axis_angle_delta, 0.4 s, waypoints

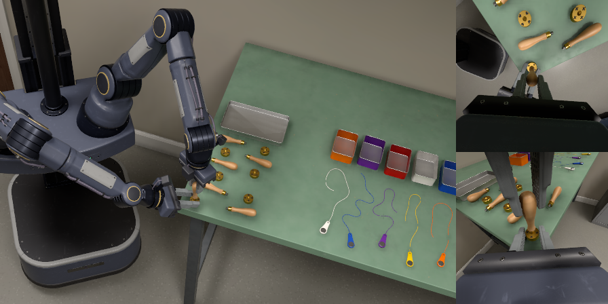R 441 338 18, -2 88 -47, 100 2 0, 29. L 441 343 89, 0 0 -100, 93 38 0, 22. Camera 1443 -24 1693, -55 25 -80, 30 95 9

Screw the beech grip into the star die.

right position: 0.1 0.0 -0.1; rotation: -0.49 -0.73 0.47 0.7; gripper: 0.0
left position: -0.1 0.1 0.0; rotation: 0.00 0.00 -1.00 53.4; gripper: 0.0
